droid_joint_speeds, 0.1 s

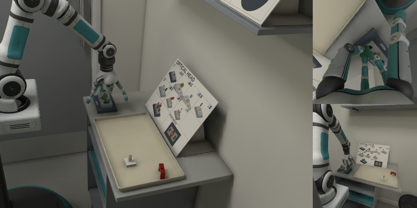R joints -12 12 122 -2 44 -71, 485 85 931, 2 -2 -100, 9 100 -2, 11, tips 0 -14 146, 95 -31 143, 8 11 146, -8 11 146, -88 -29 145. Torso joints 634. Base. Camera 163 -1301 1808, 33 78 -53, 94 -33 10

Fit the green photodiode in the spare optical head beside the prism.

[-0.09, 0.08, -0.04, -0.02, 0.03, -0.10, 1.00, 0.000, 0.000, 0.000, 0.000, 0.000, 0.000, 0.000, 0.000, 0.000, 0.000, 0.000, 0.000, 0.000, 0.000, 0.000, 0.000, 0.000, 0.000, 0.00]
